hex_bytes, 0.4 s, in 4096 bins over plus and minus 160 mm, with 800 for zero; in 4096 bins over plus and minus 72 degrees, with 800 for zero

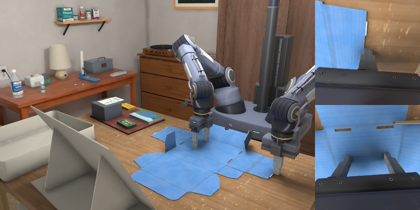R 172 555 1111, 0 100 0, 64 0 77, 75. L 404 556 885, 0 100 0, 75 0 -66, 0. Base. Camera 570, 0 33 94, 100 1 0

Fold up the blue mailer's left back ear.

8008008008008008004F28057DD73492E7FD7FDFEF800800800
